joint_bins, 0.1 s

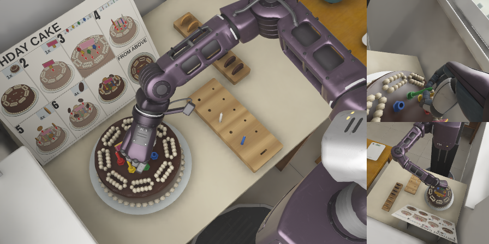R joints 87 23 -106 99 119 -40 -65, 400 88 146, 8 17 -98, -50 86 11, 0, tips 15 30 90, 16 45 91, 6 37 54, -9 35 49, -18 35 44. Torso joints 652. Base. Camera 140 213 991, 28 -28 -92, -72 -70 -1

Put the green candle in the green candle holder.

128 128 128 128 128 128 128 0 127 126 128 128 130 128 128 128 128 128 128 128 128 128 128 128 128 128 128
